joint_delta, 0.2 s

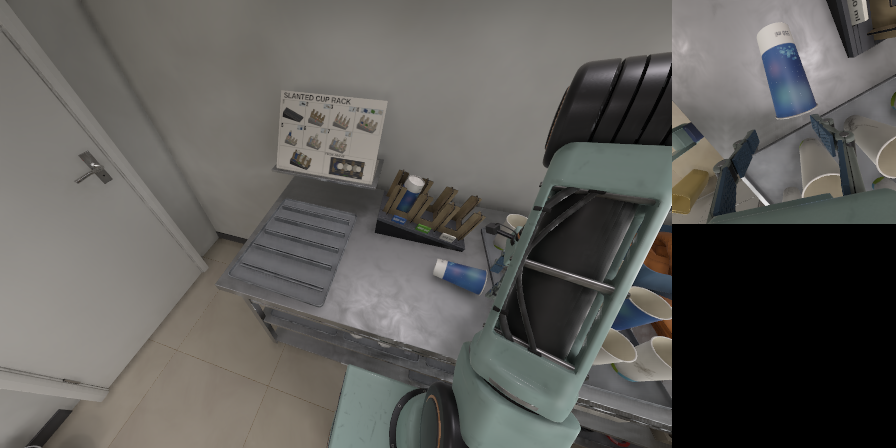R joints 1 34 -28 110 21 41 -116, 449 -195 971, 0 -3 -100, 97 -25 0, 90. Torso joints 434. Base. Head 17 47. Camera -5 158 1570, 65 20 -73, 29 -96 0

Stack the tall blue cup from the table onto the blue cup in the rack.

R299552402488427494681500 B500500500
